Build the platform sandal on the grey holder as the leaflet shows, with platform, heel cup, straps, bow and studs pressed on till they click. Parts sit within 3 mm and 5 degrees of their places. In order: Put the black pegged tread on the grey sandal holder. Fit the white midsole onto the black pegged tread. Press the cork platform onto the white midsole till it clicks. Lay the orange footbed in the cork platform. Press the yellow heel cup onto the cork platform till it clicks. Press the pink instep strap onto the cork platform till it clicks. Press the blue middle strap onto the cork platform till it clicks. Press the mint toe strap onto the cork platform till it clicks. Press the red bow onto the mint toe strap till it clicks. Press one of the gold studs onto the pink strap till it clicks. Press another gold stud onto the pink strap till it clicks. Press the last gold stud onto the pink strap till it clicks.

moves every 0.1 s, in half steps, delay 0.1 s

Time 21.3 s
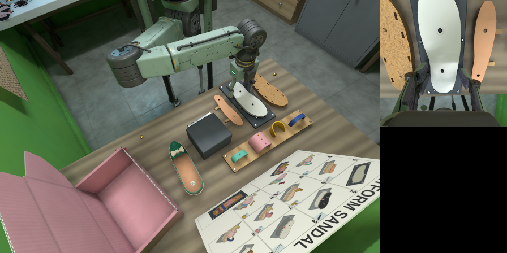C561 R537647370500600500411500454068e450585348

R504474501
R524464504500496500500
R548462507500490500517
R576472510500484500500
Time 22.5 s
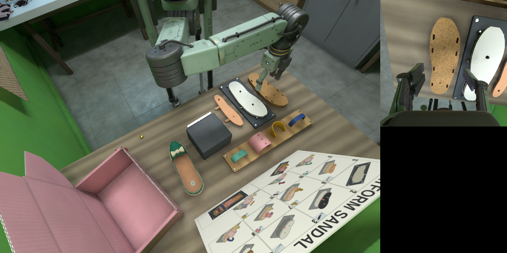C561 R564641374500600500421500439085e479581342

hold
hold
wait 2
R500512500
R501522498
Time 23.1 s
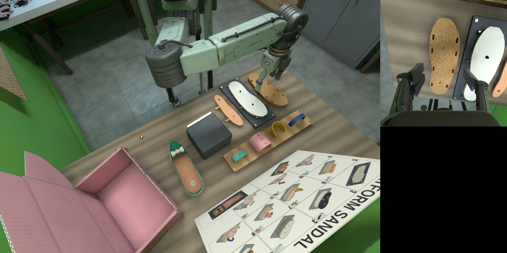C561 R564642374500600500421500439085e479581342

R501528498
R500526500
R498520501
R500514500
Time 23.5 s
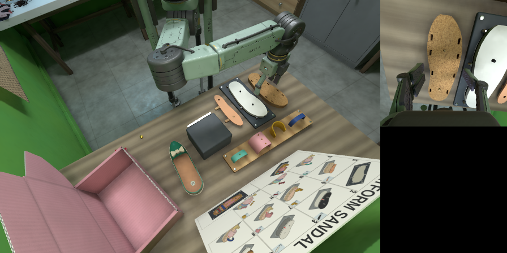C561 R564647374500600500421500439085e479584342

hold
hold
R500500500500500500470
hold
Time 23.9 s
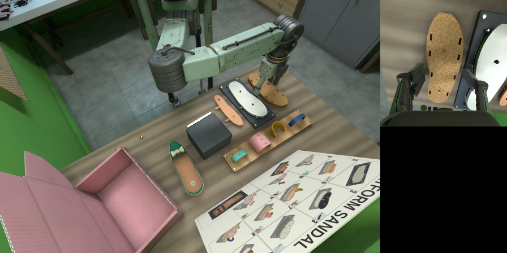C561 R564648374500600500421500439084e480585342

hold
hold
hold
hold
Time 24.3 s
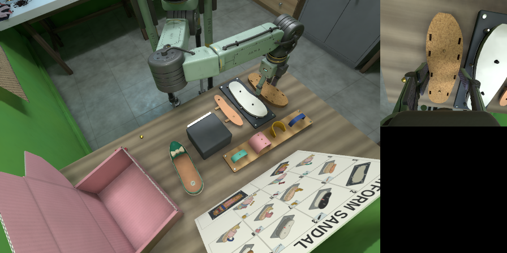C561 R564648374500600500421500439067e480585341

hold
hold
hold
hold
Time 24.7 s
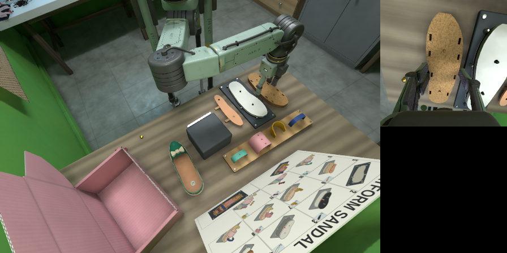C561 R564648374500600500421500439066e480585342

R500488500
R498472499e493484504
R485450492e479474508
R468436484e460472512
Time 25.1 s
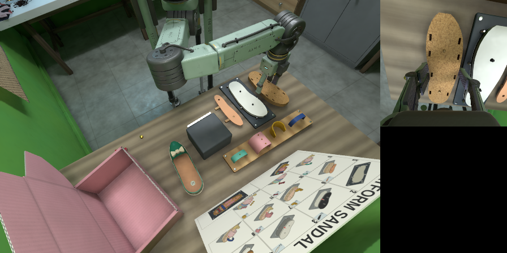C561 R564645373500600500421500439066e479583342

R442442471e432482515
R420462460e407498518
R416490455e404512519
R426514461e418524517
